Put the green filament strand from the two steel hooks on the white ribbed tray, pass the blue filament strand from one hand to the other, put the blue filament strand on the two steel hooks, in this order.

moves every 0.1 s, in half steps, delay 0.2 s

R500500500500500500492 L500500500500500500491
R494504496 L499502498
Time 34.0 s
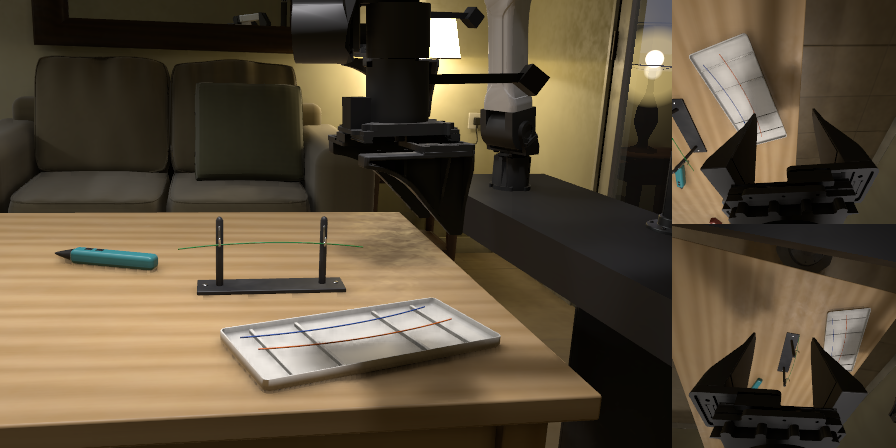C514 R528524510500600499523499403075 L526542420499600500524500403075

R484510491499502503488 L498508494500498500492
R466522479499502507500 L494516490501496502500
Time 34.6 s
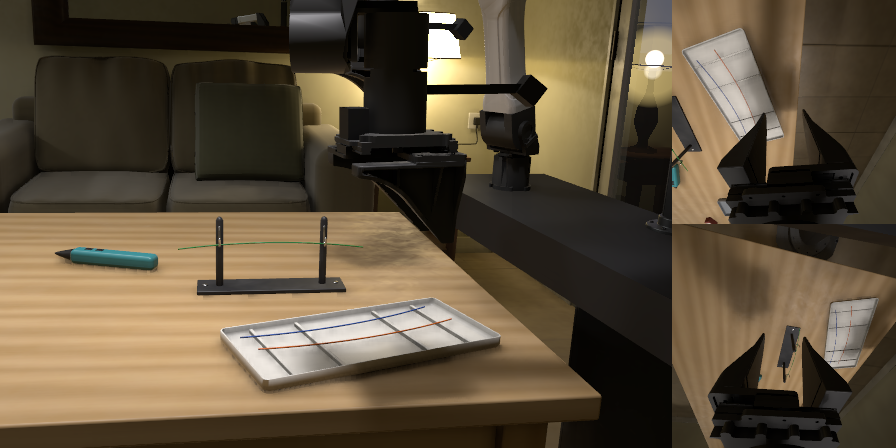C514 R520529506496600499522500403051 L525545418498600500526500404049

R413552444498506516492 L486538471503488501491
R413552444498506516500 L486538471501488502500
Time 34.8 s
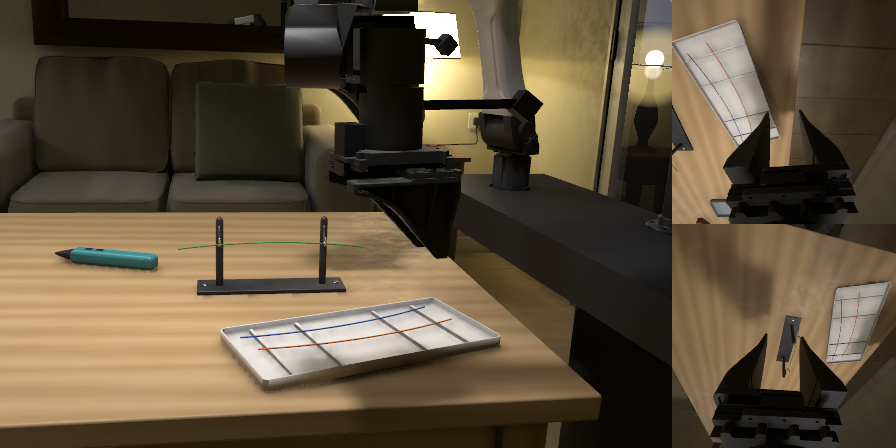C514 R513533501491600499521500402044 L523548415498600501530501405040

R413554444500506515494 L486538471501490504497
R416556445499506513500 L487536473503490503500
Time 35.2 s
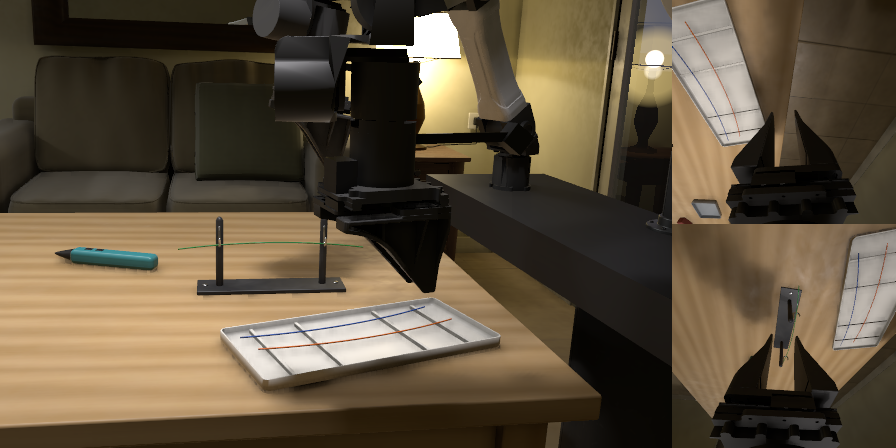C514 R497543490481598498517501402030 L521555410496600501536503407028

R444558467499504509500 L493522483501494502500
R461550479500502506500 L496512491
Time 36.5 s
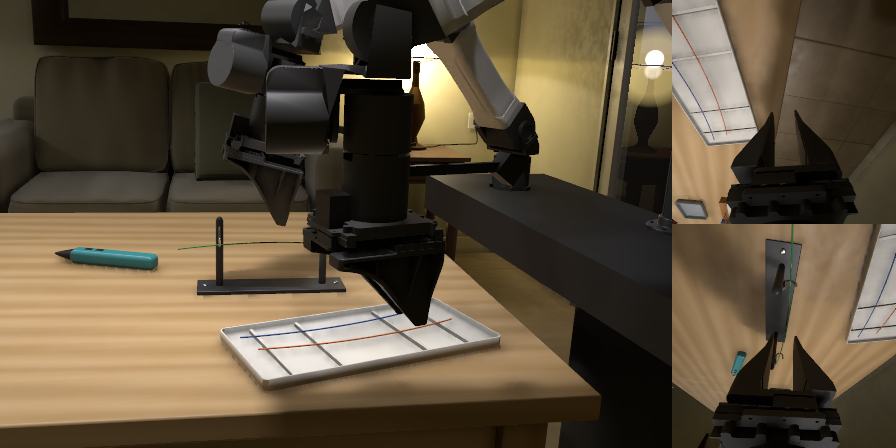C514 R482558481473596498514502401022 L519561406495600502541504409028

R492530497
R493530499498502501500
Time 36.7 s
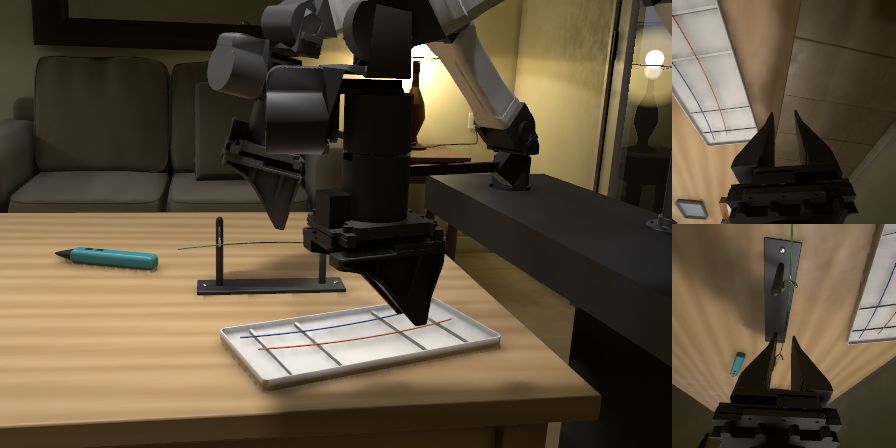C514 R482560481473596497514501401022 L519561406495600502541504409028

R495524498
R496516500
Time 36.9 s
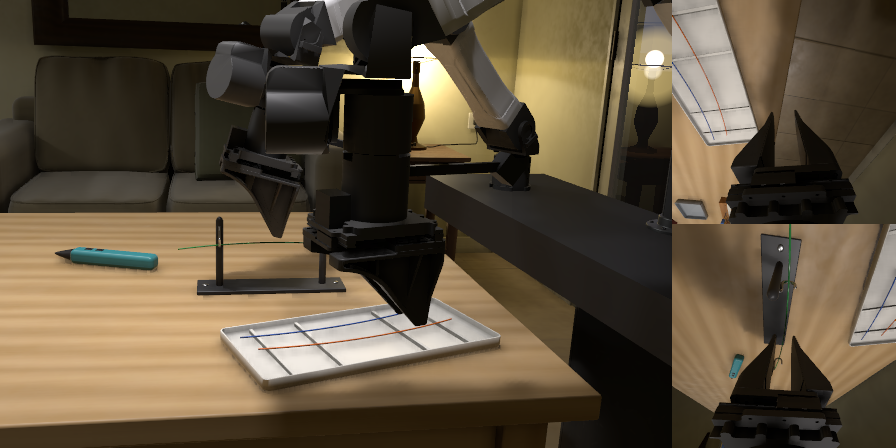C514 R481563481472596497514501401022 L519561406495600502541504409028

hold
R498504501
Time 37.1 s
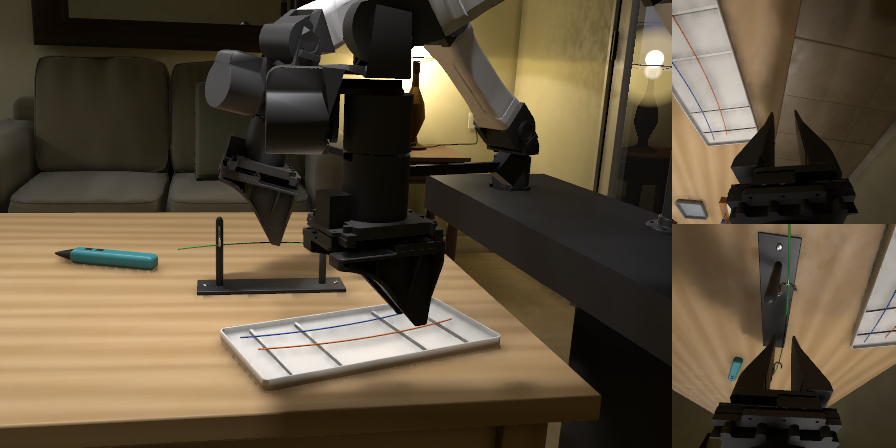C514 R481565481472596497513500401022 L519561406495600502541504409028

R498502501500500500478
hold
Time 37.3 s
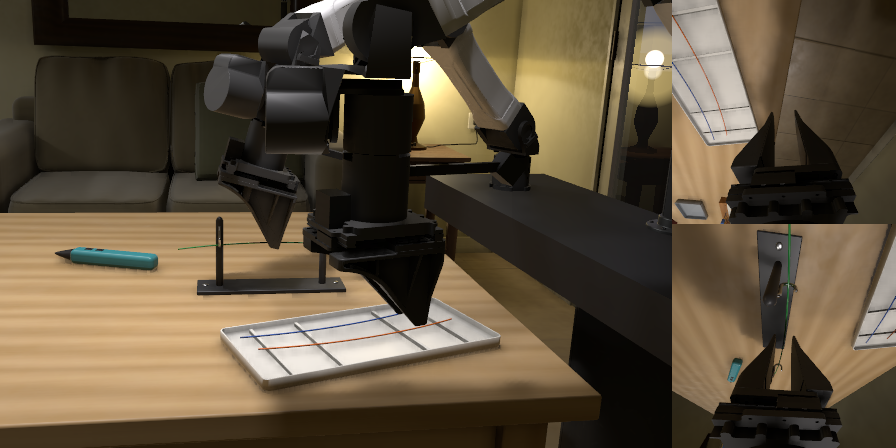C514 R480566481472596497513501401022 L519561406495600502541504409028

R499502498
hold
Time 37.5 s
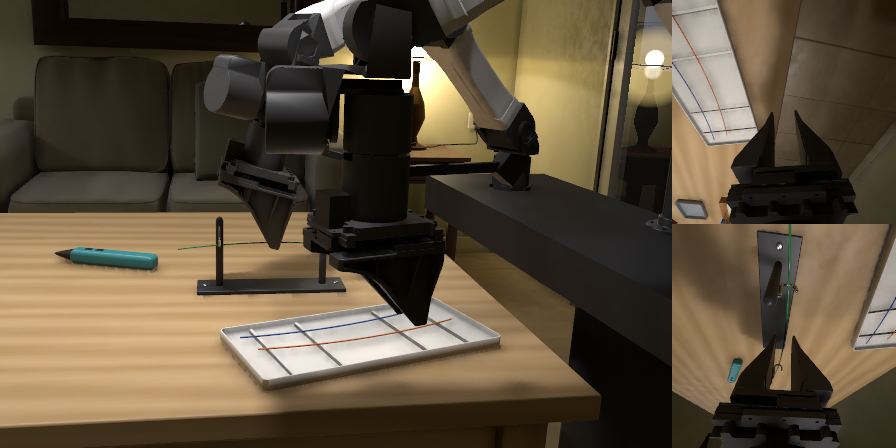C514 R480566481472596497513501401020 L519561406495600502541504409028

hold
hold
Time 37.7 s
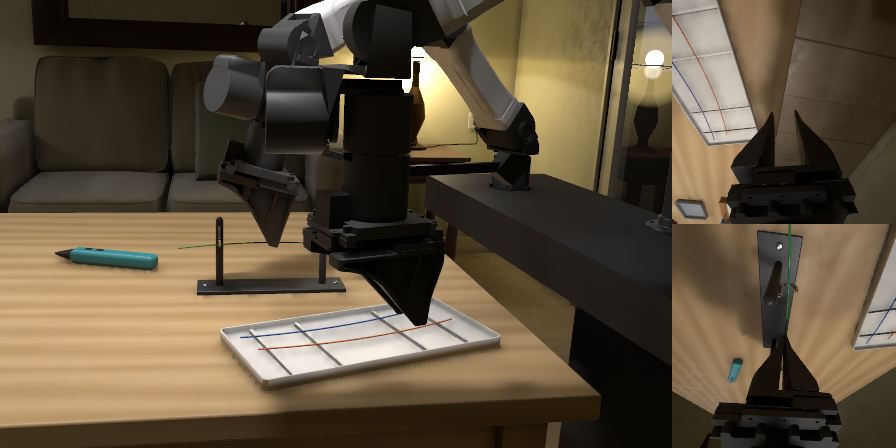C514 R480566481472596497513501401001 L519561406495600502541504409028

R500494500
R500486500
R503472497
R506460489
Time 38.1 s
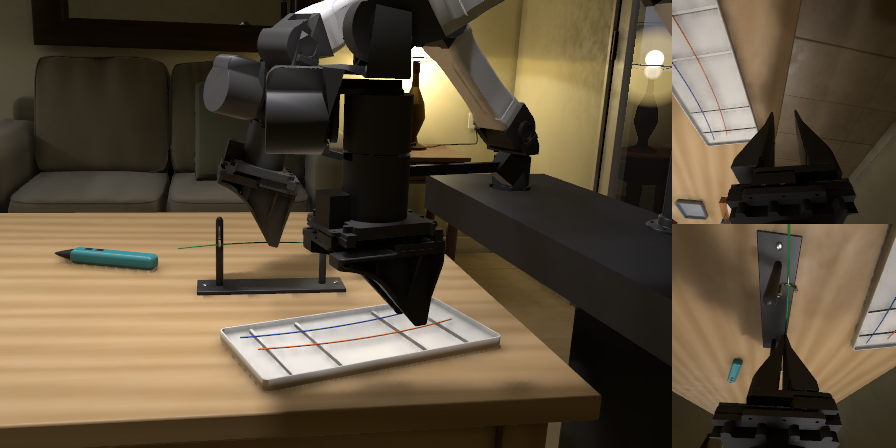C514 R480566480472596497513500401001 L519561406495600502541504409028

R518462469496496500500
R531476449493492499500
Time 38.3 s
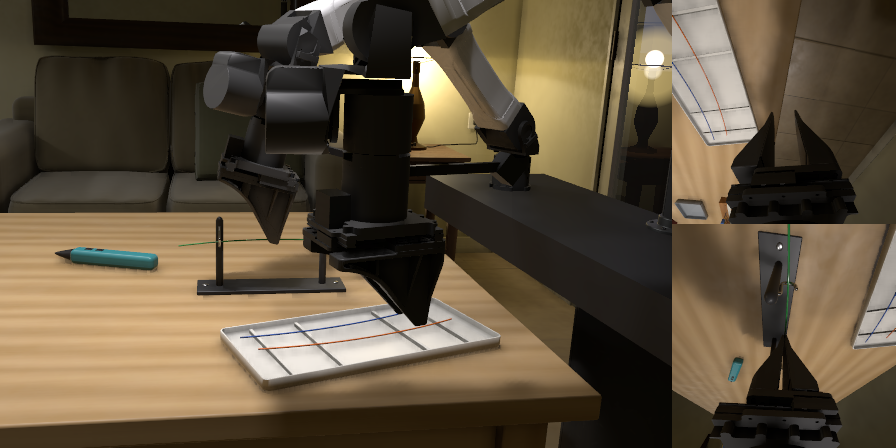C514 R481564480472596497513501401001 L519561406495600502541504409028

R548492425490488496500
R559504410488484496500
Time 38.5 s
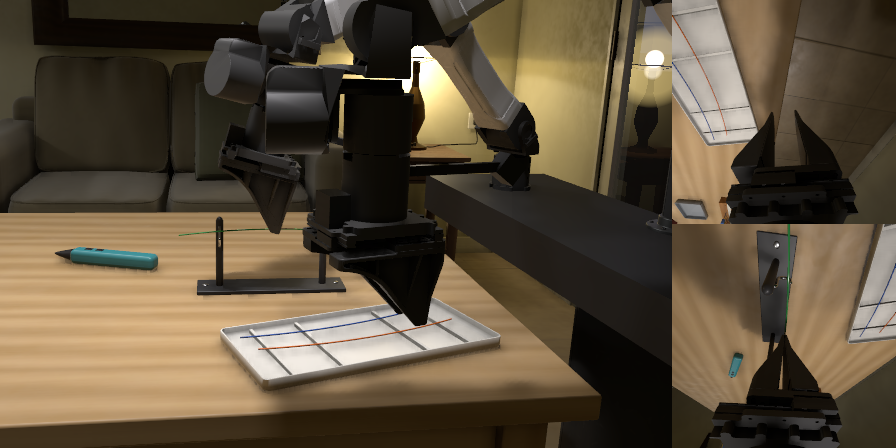C514 R482560478472596496514500401001 L519561406495600502541504409028

R568516400485482495500
R571522398485482495500
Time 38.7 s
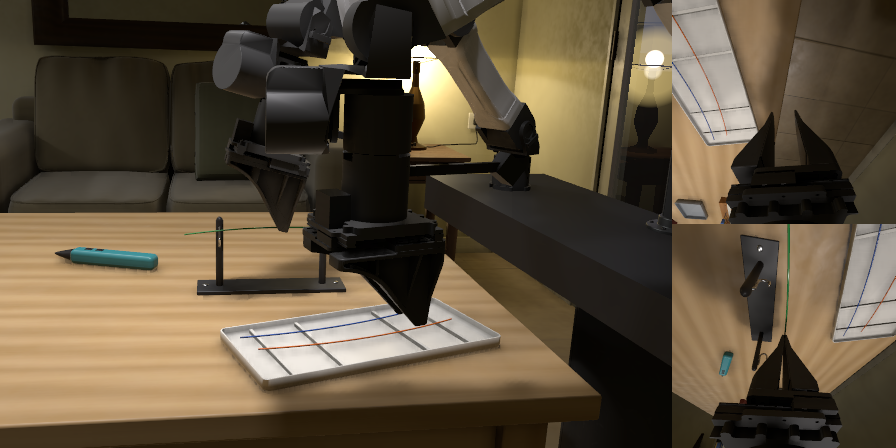C514 R486559472473596492518497402001 L519561406495600502541504409028

R572524396485482495500
R571524398485482495500
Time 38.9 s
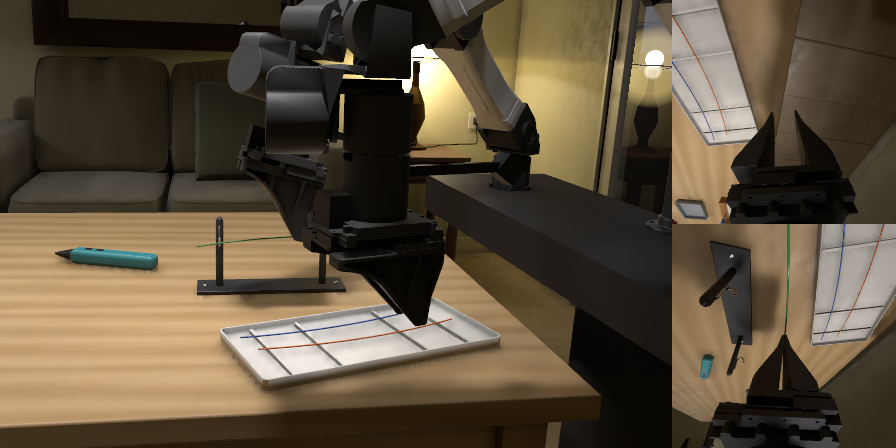C514 R492560463475596486523492403001 L519561406495600502541504409028

R570524399485482495500
R565524405485482495500
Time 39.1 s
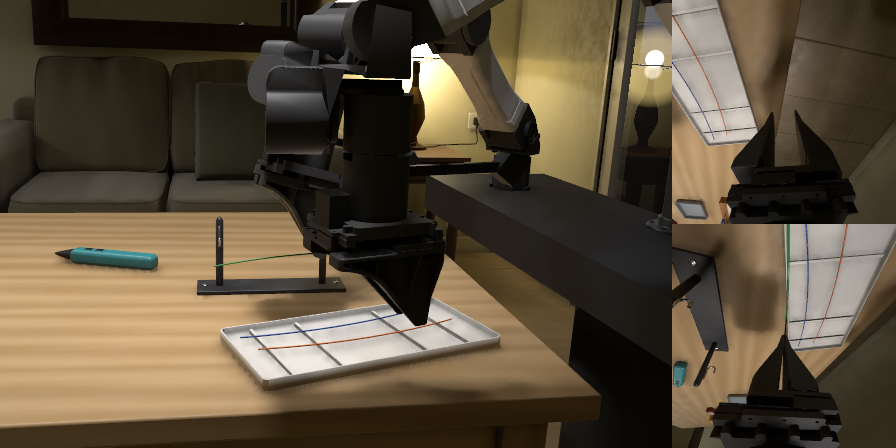C514 R498562453478595480529487405001 L519561406495600502541504409028

R552530421488484496500
R541538441492488497500
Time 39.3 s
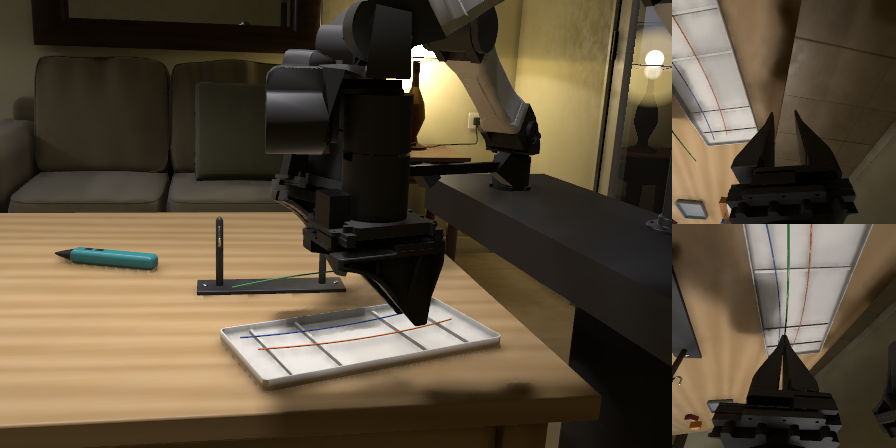C514 R505564444480595474534482408001 L519561406495600502541504409028

R525538466495494498500
R515530483
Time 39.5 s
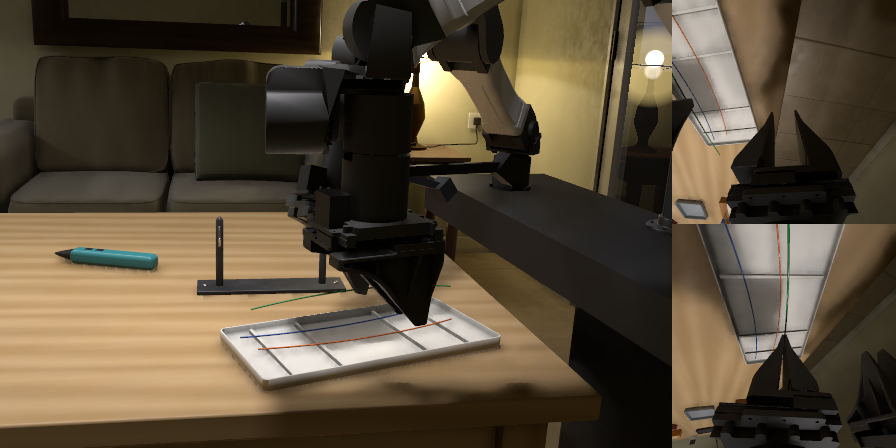C514 R510567436483594469539478411001 L519561406495600502541504409028

R504518494
hold
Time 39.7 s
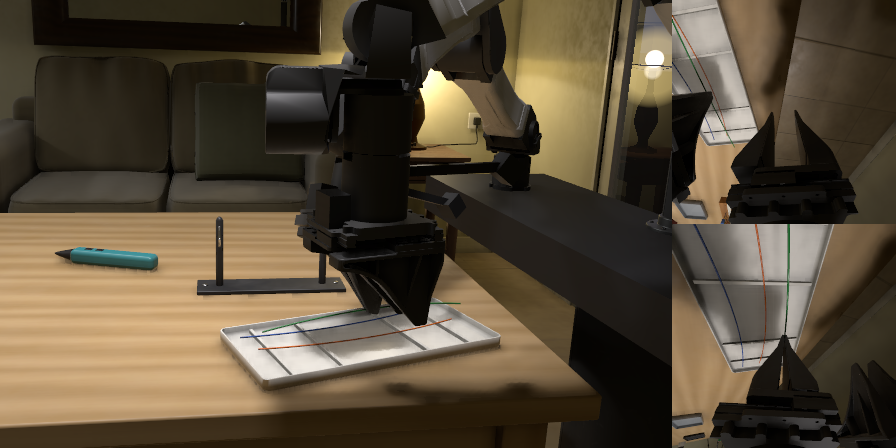C514 R513571432484593467541476412001 L519561406495600502541504409028

hold
R502502499
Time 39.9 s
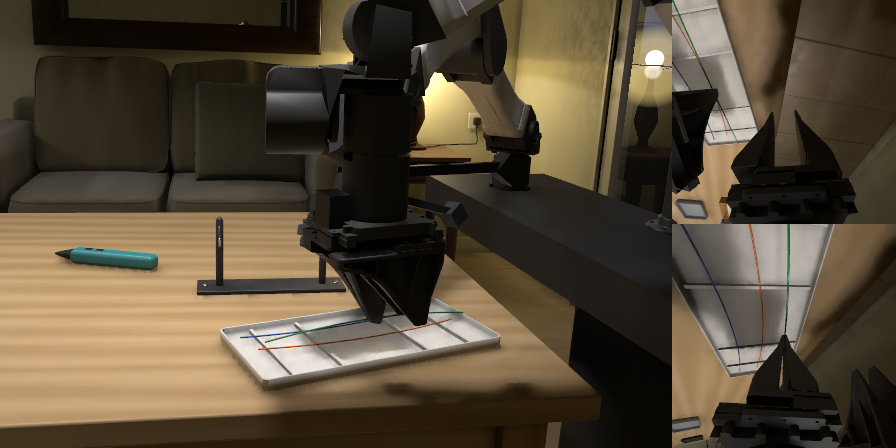C514 R513572431484593467541475412001 L519561406495600502541504409028

R502504499
R504510499
R505514496499500498500
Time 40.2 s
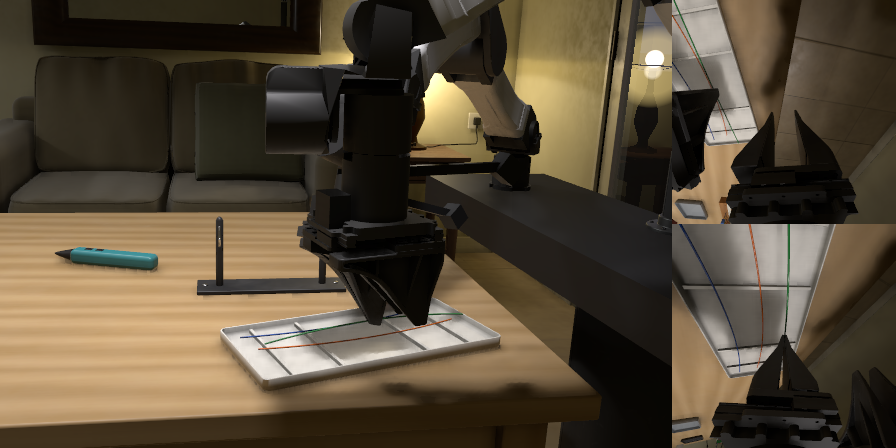C514 R513572431484593467541475412001 L519561406495600502541504409028

R505522496499500496500
R505526496499502496500
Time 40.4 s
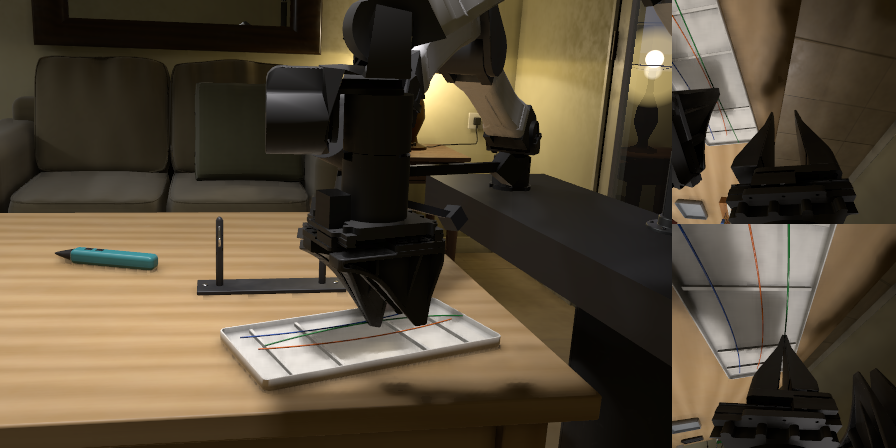C514 R513573431484593467541475412001 L519561406495600502541504409028

R505524496
R501516497499500498517
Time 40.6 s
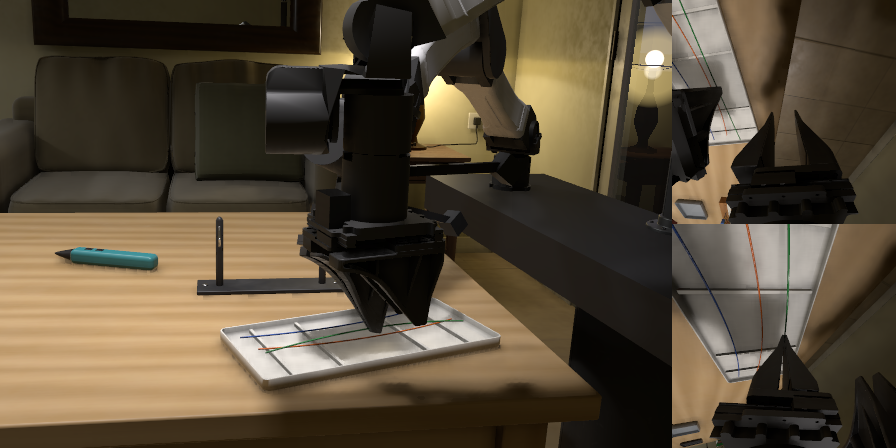C514 R514575431486593466541475412001 L519561406495600502541504409028

R500510500
hold
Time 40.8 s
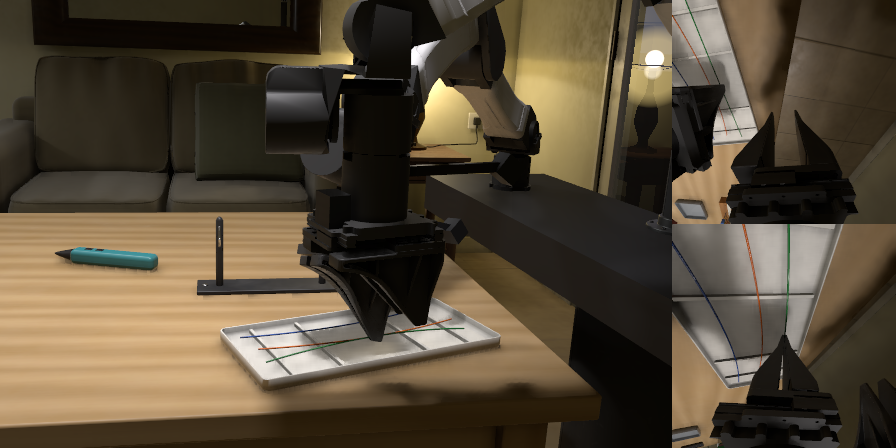C514 R514577431486593466540474412001 L519561406495600502541504409028

hold
hold
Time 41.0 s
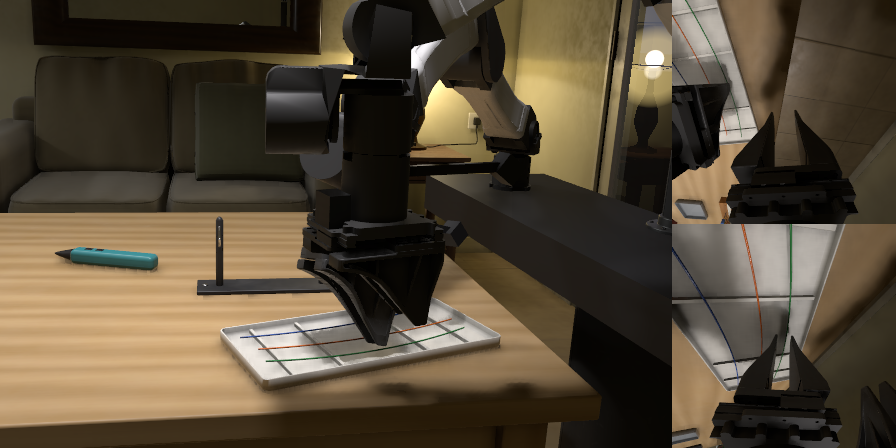C514 R514578431486593466540474412018 L519561406495600502541504409028

hold
R500496500
R496486506497500499503 L499502503500498500497
R491472521496500495500 L493504514
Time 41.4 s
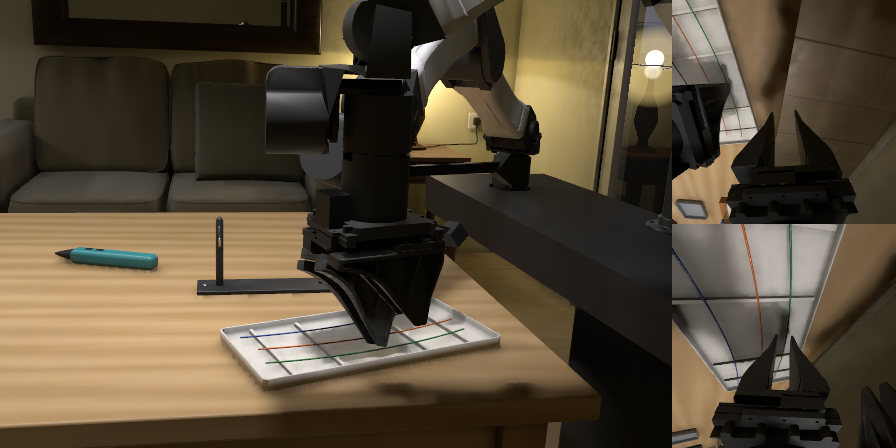C514 R514578431486593466540474412018 L519561406495600502541504409028

R483458537493502492500 L483506528500498500497
R475450557486504486500 L468512556
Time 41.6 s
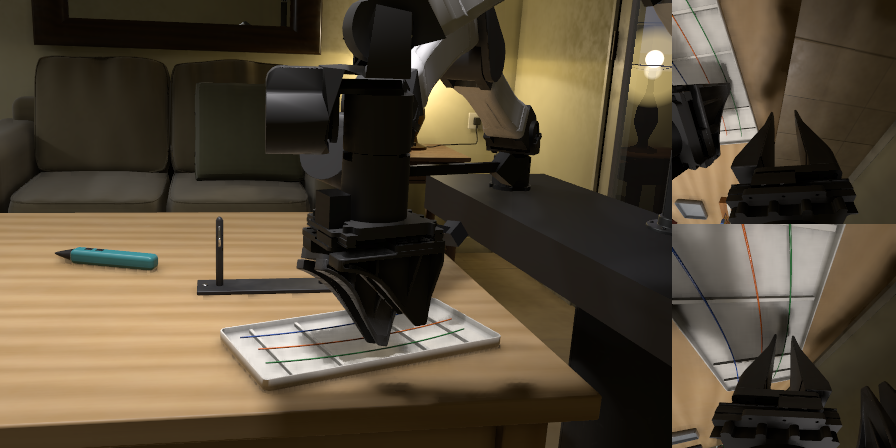C514 R514577431486593466540474412021 L519561406495600502541504409026

R469446573480504482504 L456520578500500500497
R466448582477504479500 L446524597
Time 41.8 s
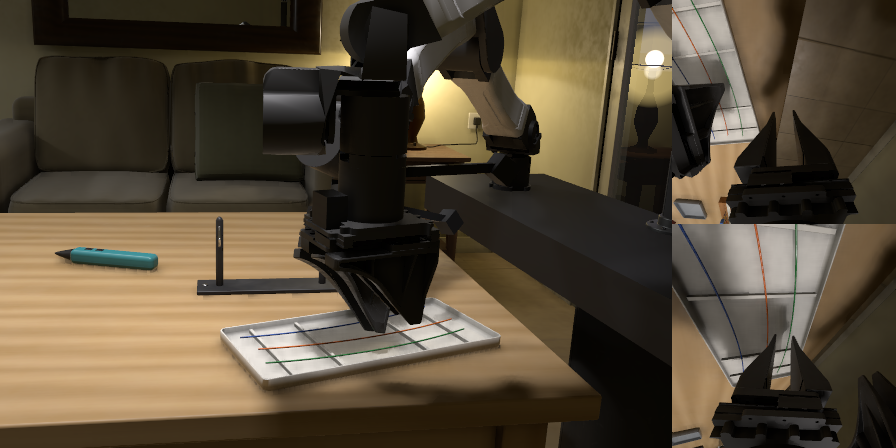C514 R512574434488593464539471413021 L518561408495600502541504409023

R463448586476506477503 L445524604
R461446591475506475500 L445524610
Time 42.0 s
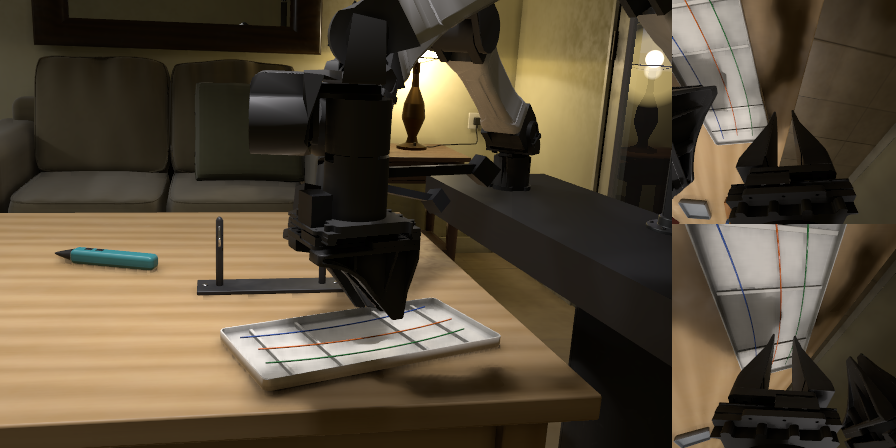C514 R509569441493591459536464414025 L514563415495600502541504409020

R461446591475506475500 L448524607
R462448588476506477500 L457530592
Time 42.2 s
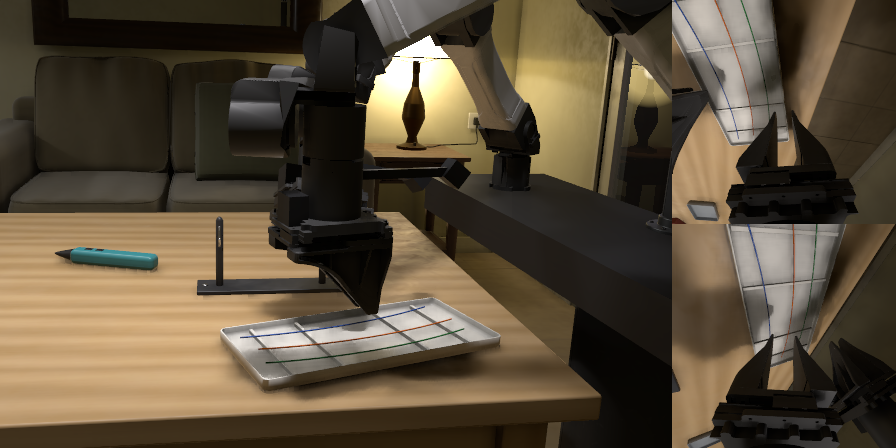C514 R506564449498588452531455416028 L508565425494600502541504409020

R467452580477504479500 L468536571499500498497
R475462562483504483500 L481536544
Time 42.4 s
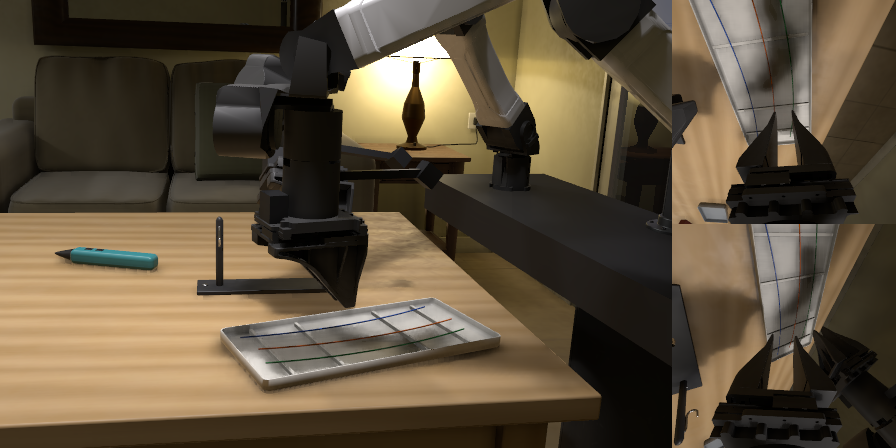C514 R502559457504584445526446420028 L503567435494600502541505409020

R485474543489502489500 L494530522
R492486523 L501518508
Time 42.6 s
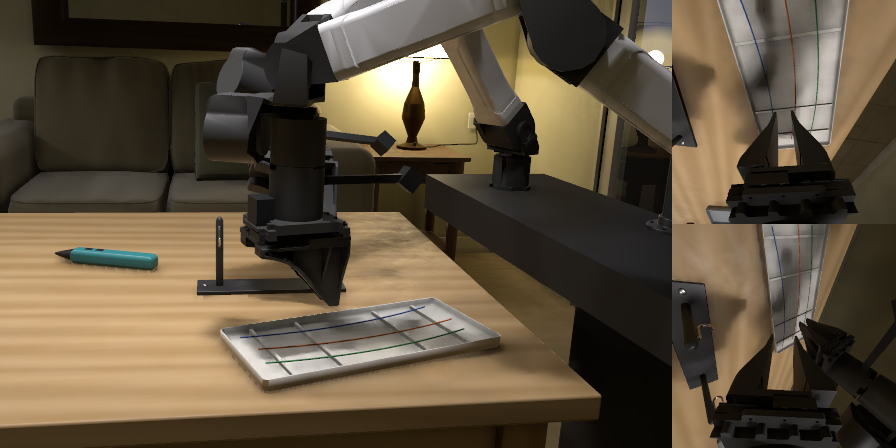C514 R500556463507580440521440423028 L500569441494600502541505409019

R497492510497500497500
hold
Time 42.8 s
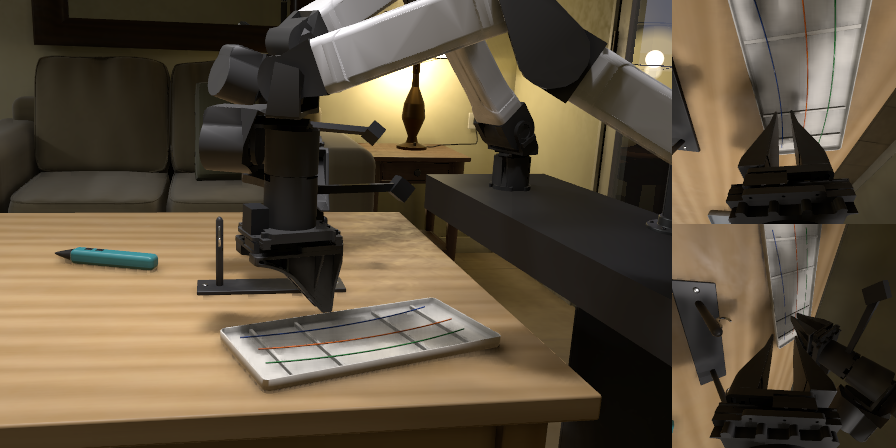C514 R497553468511576436518435426028 L498573444494600502541505409017

hold
L501506502
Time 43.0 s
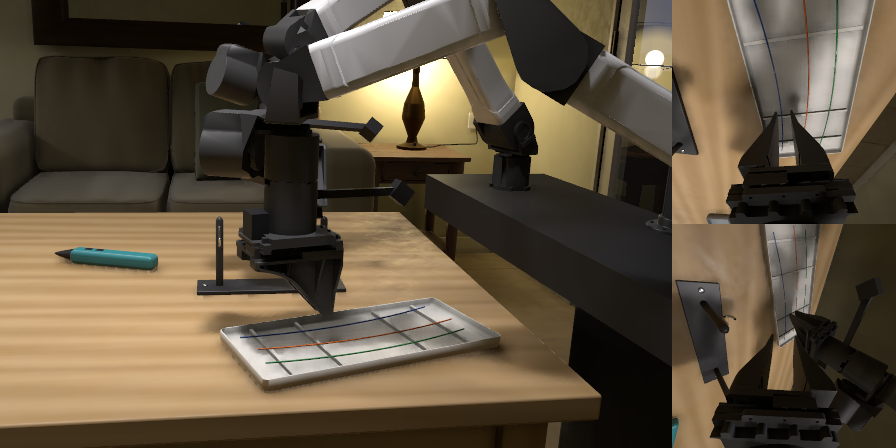C514 R497552471512575435516434426028 L498574445495600502541504409017

L500512504
L500518504502500499500
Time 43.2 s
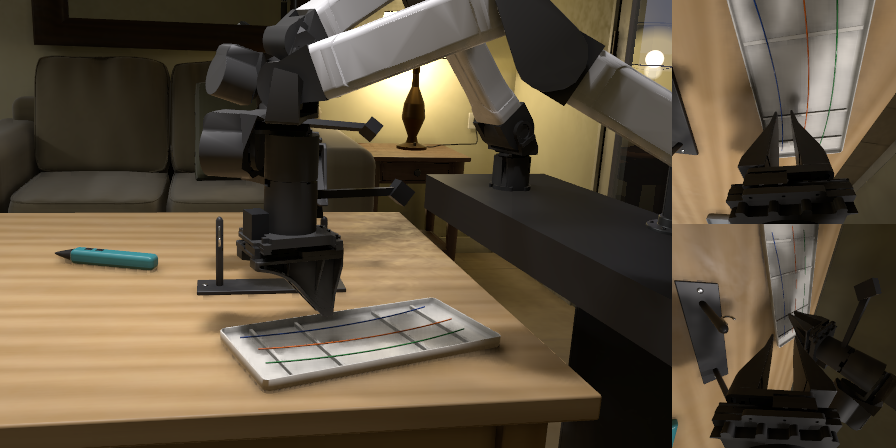C514 R497552471512575435516434427028 L498574445495600502541504409017

L501522504
L502524506
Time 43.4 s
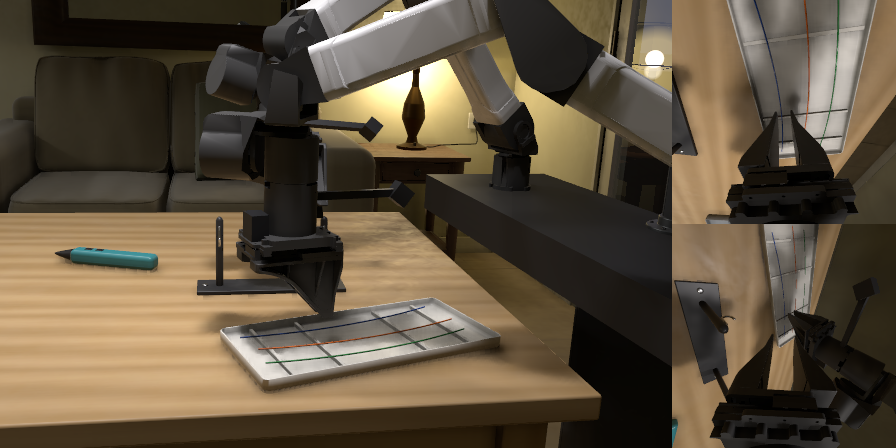C514 R497552471512575435516434427028 L498575446495600502541504409017

L501524504
L501520502
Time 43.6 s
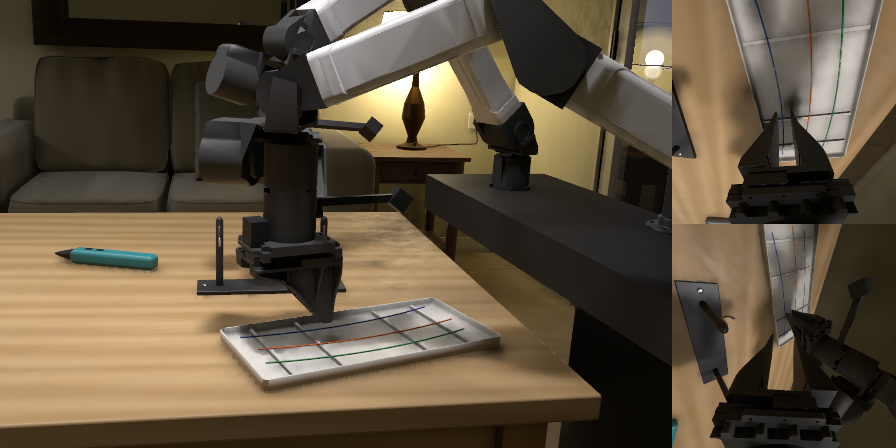C514 R497552471512575435516434427028 L498576446495600503541505409017

L501514502
hold
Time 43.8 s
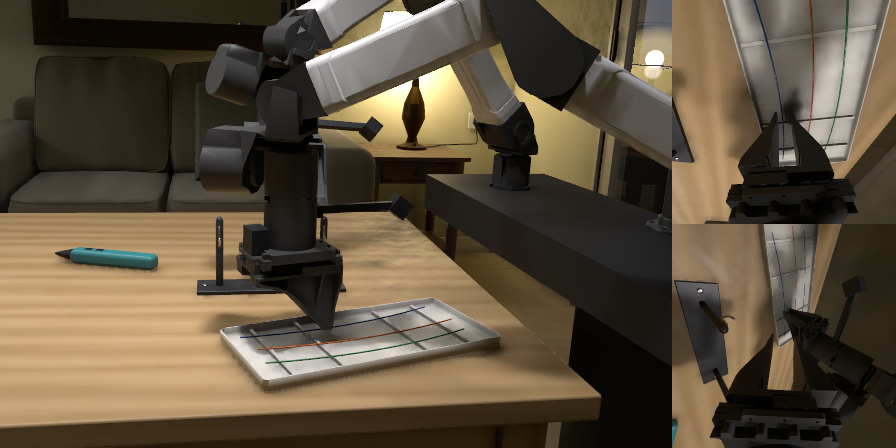C514 R497552471512575435516434427028 L499579446495600503541505409017

hold
hold
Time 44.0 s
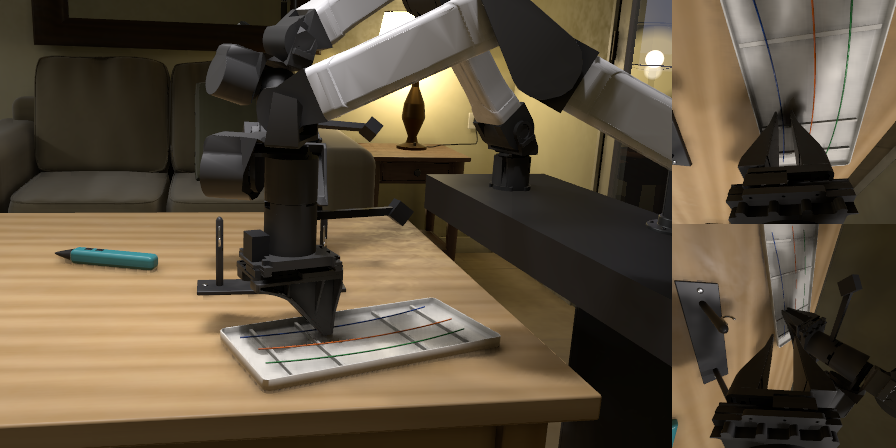C514 R497552471512575435516434427028 L499580446495600503541505409017

L501504502500500500483
hold
hold
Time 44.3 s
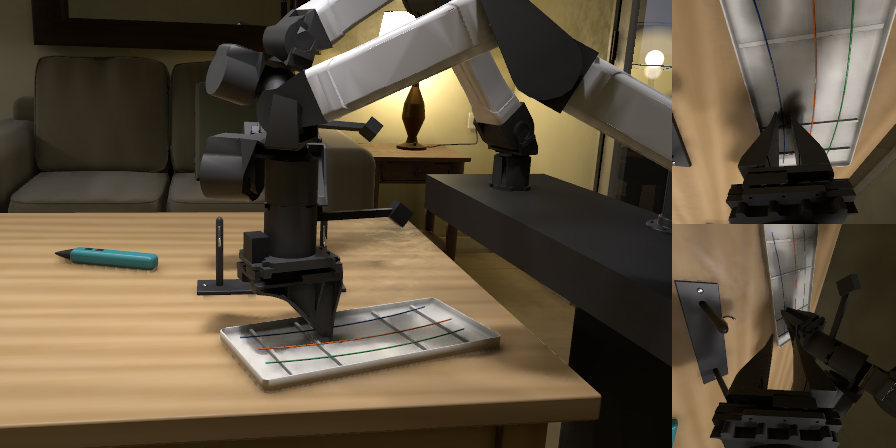C514 R497552471512575435516434427028 L499580446495600503541505409017

hold
hold
